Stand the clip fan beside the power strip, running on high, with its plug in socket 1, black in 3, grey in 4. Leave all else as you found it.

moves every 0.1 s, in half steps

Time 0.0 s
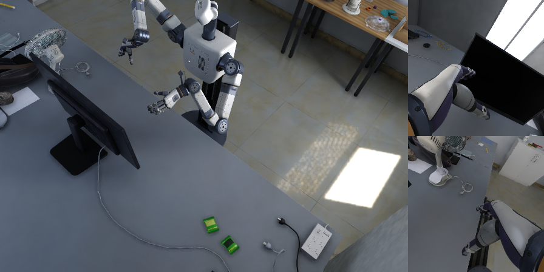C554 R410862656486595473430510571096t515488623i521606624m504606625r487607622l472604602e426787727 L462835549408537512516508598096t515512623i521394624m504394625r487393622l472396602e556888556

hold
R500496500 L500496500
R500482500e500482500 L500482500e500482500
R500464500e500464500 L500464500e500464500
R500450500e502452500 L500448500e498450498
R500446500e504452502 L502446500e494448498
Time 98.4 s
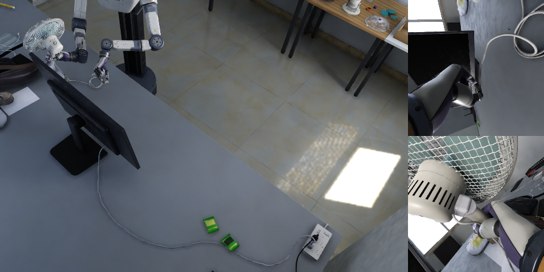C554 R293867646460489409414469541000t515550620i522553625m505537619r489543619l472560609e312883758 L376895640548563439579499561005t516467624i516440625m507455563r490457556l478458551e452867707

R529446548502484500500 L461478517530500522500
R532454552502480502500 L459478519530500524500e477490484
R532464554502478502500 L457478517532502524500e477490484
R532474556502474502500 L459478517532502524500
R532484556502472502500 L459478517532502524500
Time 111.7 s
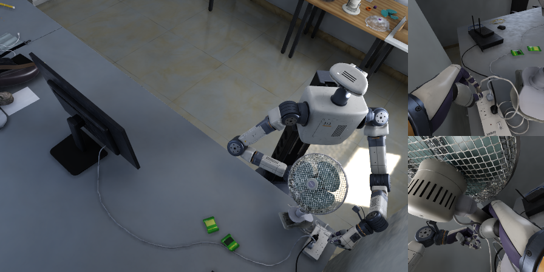C554 R667856420571493430434460437000t514551620i522553625m505537619r489543619l472560609e581876512 L686878387463589527560501580005t515468624i516440625m507455563r490457556l478458551e761863457

Lt507467485i506531484
hold
hold
hold
hold
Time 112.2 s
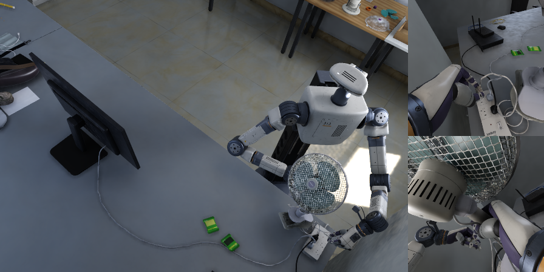C554 R667856420571493430434460437000t514551620i522553625m505537619r489543619l472560609e581876512 L686878387463589527560501580005t519468625i516440625m507455563r490457556l478458551e761863457

hold
Lt501467485
hold
hold
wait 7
R498496500
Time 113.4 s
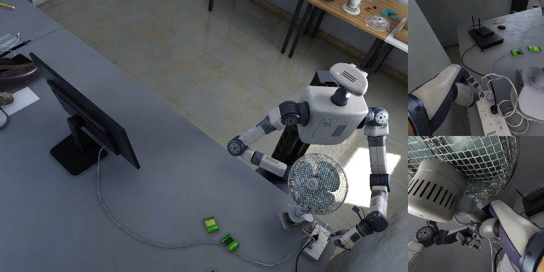C554 R667856420571493430434460437000t514551620i522553625m505537619r489543619l472560609e581876512 L686878387463589527560501580005t518468625i516440625m507455563r490457556l478458551e761863457

R485498489
R466502475502498502500
R447508460500496502500
R435510451500496500500 Lt500467485i506532484
R429514449500496500500
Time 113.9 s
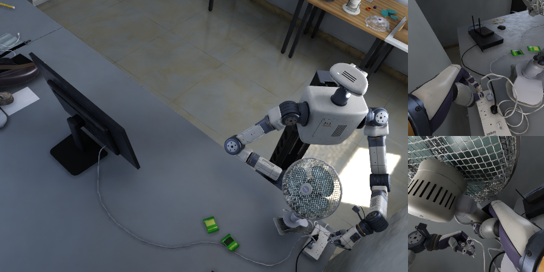C554 R658858413572492432435460436000t514551620i522553625m505537619r489543619l472560609e575871510 L685878387463589527560501580005t517468624i516440625m507455563r490457556l478458551e761863457

R433520453
R450532464500498502500l500498500e483480487
R468542476e497494490
R483548487e505502492 Lt507468486i506533483
R490546493l501498500e508506497
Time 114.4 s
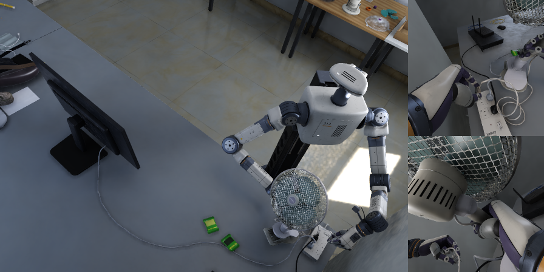C554 R647867404574490433436459435000t514551620i522553625m505537619r489543619l472559609e572868508 L685878387463589527560501580004t512467624i516440626m507455563r490457556l478458551e761863457

R494534498l501497500e508506497
R498524500e506506498
R500514502e504504498
R500508502l501497499e502502498
R500502502e500498498 Lt508468485i506532483
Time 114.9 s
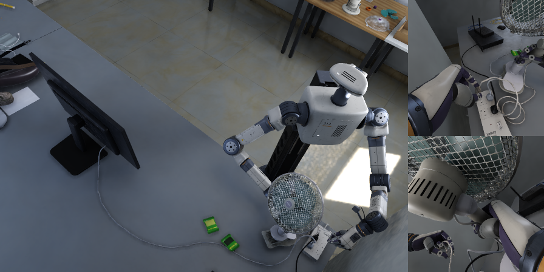C554 R646874404574490433436459435000t514551620i522553625m505537619r489543619l472559609e574869508 L686878387463589527560501580005t513467624i516440625m507455563r490457556l478458551e761863457

Rl501497499
hold
hold
hold
hold
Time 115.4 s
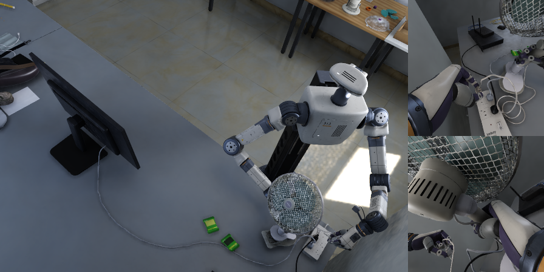C554 R646874404573490433435459435000t514551620i522553625m505537619r489542619l472558609e574869508 L686878387463589527560501580005t516467624i516440625m507455563r490457556l478458551e761863457

hold
hold
hold
R500498502
R500500502
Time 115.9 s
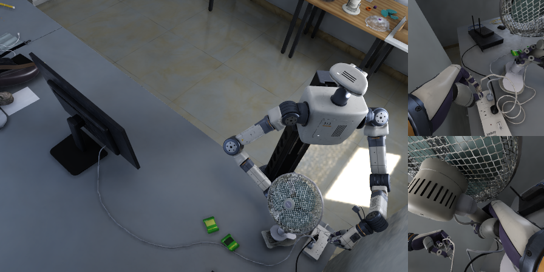C554 R646875404574490433436459435000t514551620i522553625m505537619r489542619l472558609e574869508 L686878387463589527560501580005t516467624i516440625m507455563r490457556l478458551e761863457

hold
R500498502
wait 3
R500498502
R500500502
hold
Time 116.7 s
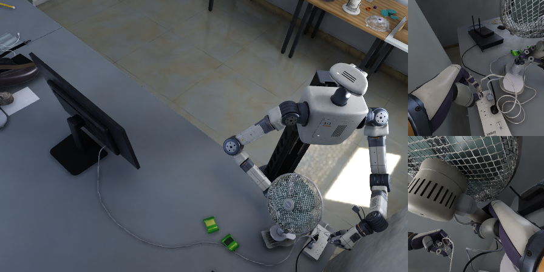C554 R646875404574490433436459435000t514551620i522553625m505537619r489542619l472558609e574869508 L686878387463589527560501580005t516467624i516440625m507455563r490457556l478458551e761863457

R502498500
hold
hold
hold
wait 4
R500496502 Lt503468485
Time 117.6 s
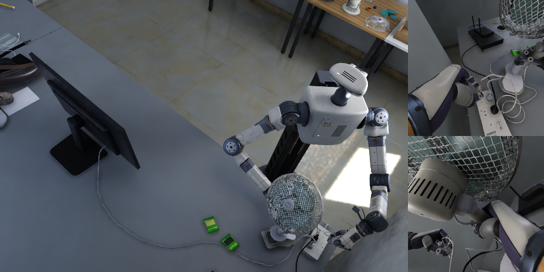C554 R646876404574490433436459435000t514551620i522553625m505537619r489542619l472558609e574870508 L686878387463589527560501580005t516467624i516440625m507455563r490457556l478458551e761863457

hold
hold
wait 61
Lt505468486
hold
R500496502
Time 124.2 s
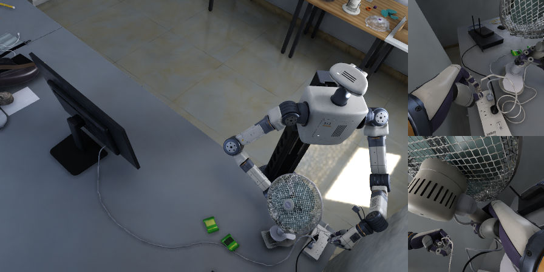C554 R646876404574490433436459435000t514551620i522553625m505537619r489542619l472558609e574869508 L685878387463589527560501580005t516467624i516440625m507455563r490457556l478458551e761863457

R496498502504500502500
R492502501506498500500
R488506501508498499500
R486510501508498499500
R486510501508498499500
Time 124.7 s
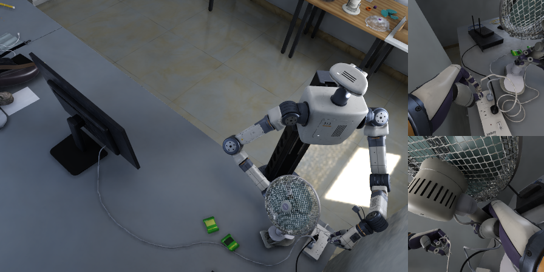C554 R643878404574491433436463433000t514551620i522553625m505537619r489542619l472558609e573868508 L685878387463589527560501580005t516467624i516440625m507455563r490457556l478458551e761863457

R488508501506498498500
R494508502506498500500
R498506502
R500504500
R500502500
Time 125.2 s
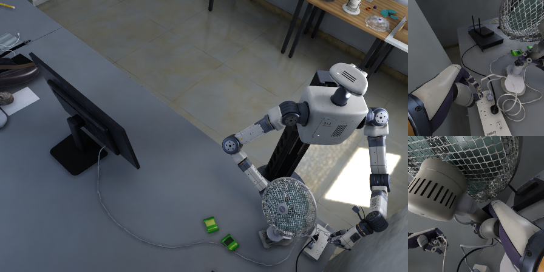C554 R642880404575491434436465431000t514551620i522553625m505537619r489542619l472558609e572868508 L686878387463589527560501580005t516467624i516440625m507455563r490457556l478458551e761863457

R500500502502500502500
hold
hold
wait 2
R498502500
R498504500
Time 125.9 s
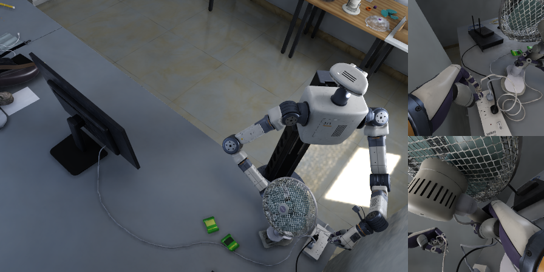C554 R642881404575492434436465432000t514551620i522553625m505537619r489542619l472558609e572868508 L686878387463589527560501580005t516467624i516440625m507455563r490457556l478458551e761863457

hold
hold
hold
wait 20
Lt503468486i506533483
hold
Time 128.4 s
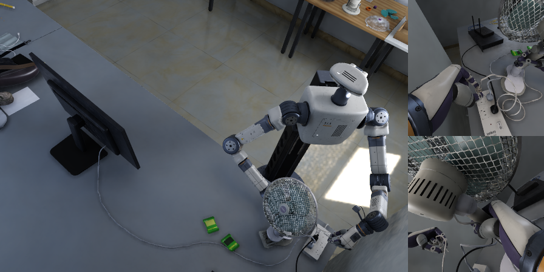C554 R642881404575492434436465432000t515551620i522553625m505537619r489542619l472558609e572868508 L686878387463589527560501580005t516467624i516440625m507455563r490457556l478458551e761863457

hold
hold
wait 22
Lt505468486
hold
hold
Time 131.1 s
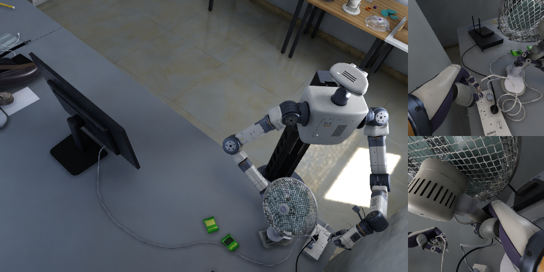C554 R642881404575492434436465432000t515551620i522553625m505537619r489542619l472558609e572868508 L686878387463589527560501580005t516467624i516440625m507455563r490457556l478458551e761863457

Rt510542465
R498506502498500498500t508535473i497475486m500500499r500503501l500501501
R500506500t503507495i499497497m498518505r498519504l500509501
R502506500t501471505i501521501m497539508r497534504l499519501
Rt500459505i499527500m498543507r499532502l501519500
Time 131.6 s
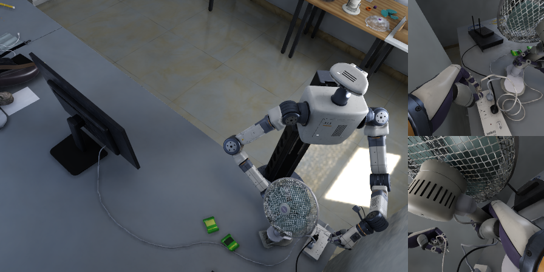C554 R643881404574490434435465432000t516549620i522559625m504550622r487560623l472567610e574869508 L686878387463589527560501580005t516467624i516440625m507455563r490457556l478458551e761863457

Rt499456504i499525500m499530503r501519499l501515499
Rt499479500i499512500m501512499r501510498l501510499
Rt500495499
R502502500m501502500
hold
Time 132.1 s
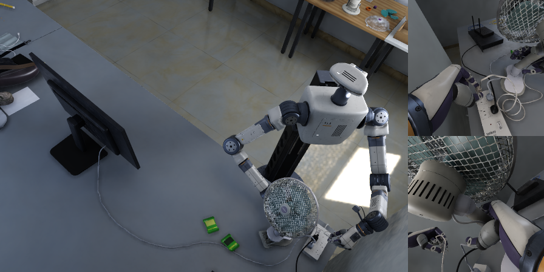C554 R643881404575491434436465432057t515510624i521582626m503582625r487582621l473585609e573869508 L686878387463589527560501580005t516467624i516440625m507455563r490457556l478458551e761863457

hold
Rt500500501
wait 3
R496500504
R491500509
R483502517
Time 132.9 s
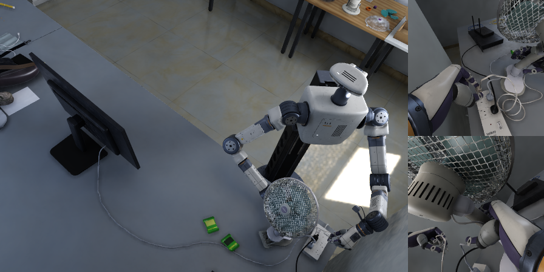C554 R642882405575491434436465432056t515511625i521582626m504582625r487582621l473585609e573868509 L686878387463589527560501580005t516467624i516440625m507455563r490457556l478458551e761863457

R476504522
R466504532
R455504539
R438508554
R431508565
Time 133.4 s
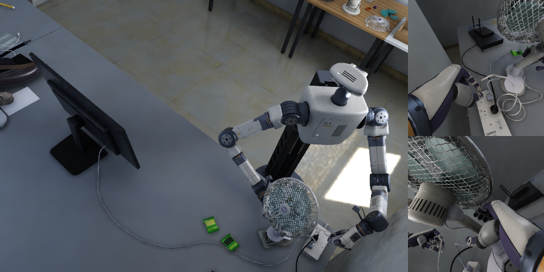C554 R630883415575491434436465432056t515511625i521582626m504582625r487582621l473585609e566861514 L686878387463589527560501580005t516467624i516440625m507455563r490457556l478458551e761863457

R440504578501504508500e454430533
R464500582503508518500
R501494576504512528500
R531488564504514534500
R550486556503516536500
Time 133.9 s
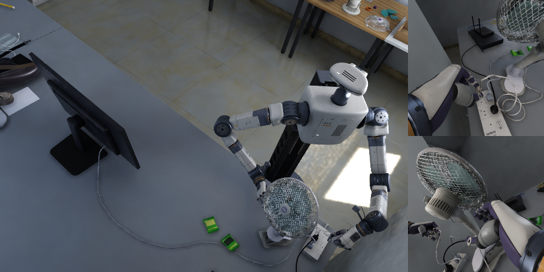C554 R628883433569508428438454436056t515511625i521582626m504582625r487582621l473585609e557847522 L686878387463589527560501580005t516467624i516440625m507455563r490457556l478458551e761863457

R555486550505516536500
R557486550505516536500
R557486550505516536500
R556486552505516538500
R555486550503516536500
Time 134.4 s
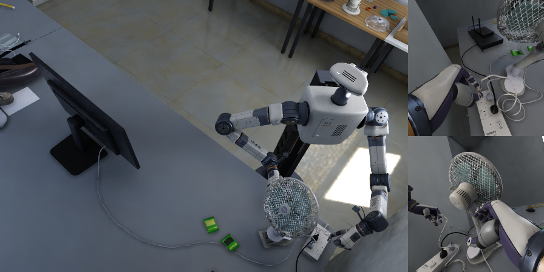C554 R641880445551531420447438442056t515511625i521582626m504582625r487582621l473585609e560851529 L686878387463589527560501580005t516467624i516440625m507455563r490457556l478458551e761863457

R549488544504514532500
R538492533502510524500
R521494518501506514500
R508498507500502506500
hold
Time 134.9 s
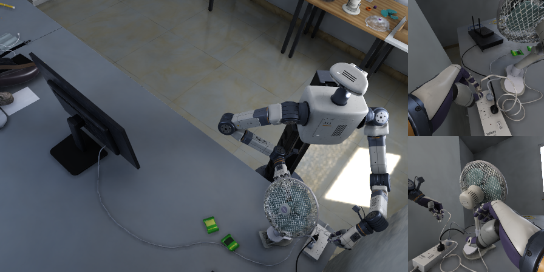C554 R647879451541538417452432445056t515511625i521582626m504582625r487582621l473585609e565858535 L686878387463589527560501580005t516467624i516440625m507455563r490457556l478458551e761863457

hold
hold
hold
hold
R500502498
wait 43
Rt502501500i500502500
Rt525515499i500511499m500509501r500503501
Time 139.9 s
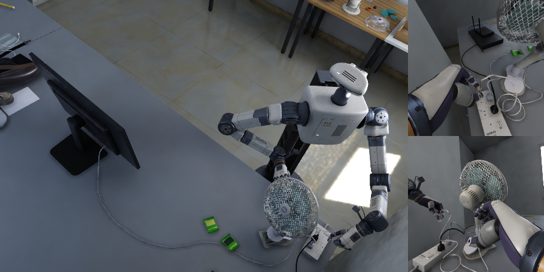C554 R647879450541538417452432445056t516511625i521583626m504582625r487582621l473585609e565858535 L686878387463589527560501580005t516467624i516440625m507455563r490457556l478458551e761863457

Rt548537489i502535491m500527501r499516501l498506498
Rt551559471i504547482m500548493r497539494l494516494
Rt525569457i505542478m500554482r496552480l489530484
Rt491561458m501538481r496542477l490529481
Rt483536475i501510491
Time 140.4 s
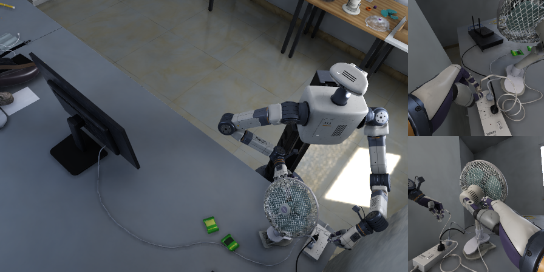C554 R647879450541538417452432445036t570589584i526636604m504643612r483636606l463614595e565858535 L686878387463589527560501580005t516467624i516440625m507455563r490457556l478458551e761863457

Rt492513490i500502498m500504496
Rt499496503i495487511m499484510r500497503
Rt496482511i491455526m499440517r502467519l501485511
Rt485468513i492422523m501406489r505418510l508445514
Rt473458505i496428511m503419456r507406469l515423488
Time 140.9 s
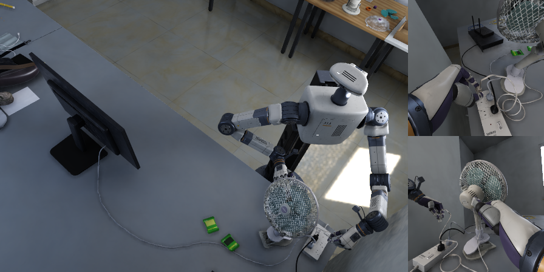C554 R647879450541538417452432445000t553586586i517596627m505585623r484603619l463599602e565858535 L686878387463589527560501580005t516467624i516440625m507455563r490457556l478458551e761863457

Rt469460495i499457499m501458453r506436450l514439461
Rt479474493i500487498l512474459
Rt489488496i500496499m501499492l504496479
Rt496495498i500497499r500500494l501500493
Rt497497499i501494498m500500498
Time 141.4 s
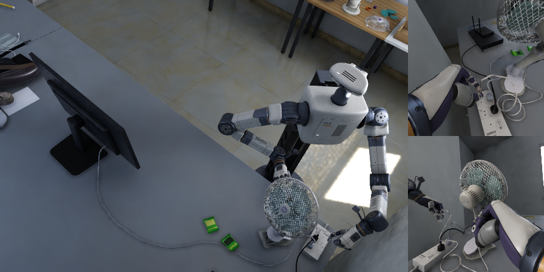C554 R647879450541538417452432445000t523547581i517552626m506544575r490540569l478538561e565858535 L686878387463589527560501580005t516467624i516440625m507455563r490457556l478458551e761863457

hold
hold
Ri500499500 L500510500
R504500498500500502500 L498520498
R517498485501504508500i500499500 L498528498502500502500
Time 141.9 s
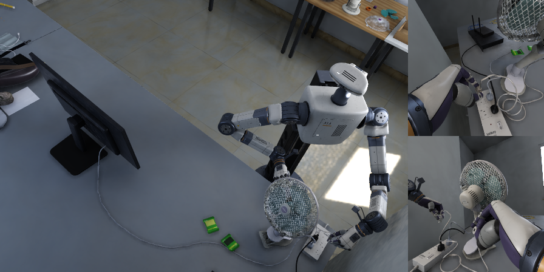C554 R647879450541538417453431445000t521545580i517548625m506543574r490540567l478539560e565858535 L686880387463589527560501580005t516467624i516440625m507455563r490457556l478458551e761864458

R534498468503508518500e537552491 L498528498
R552496452504512528500 L498534496502500502500
R564494440506514534500 L498540494502500502500
R569494435505516538500 L498544496502500502500
R569494431505516538500 L498544496502498502500
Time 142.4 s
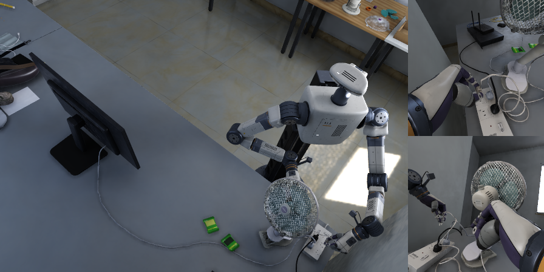C554 R659878439522549415464423447000t521545580i517548624m506543574r490540567l478539560e583877530 L685889386462588528560500580005t516467624i516440625m507455563r490457556l478458551e760866459

R566498424505516538500 L496544496502498502500
R560500416505516536500 L496544496502500504500
R547502409506514532500 L498544496
R537504404504512528500e574526417 L498544496502500502500
R527508404504510524500 L498538496
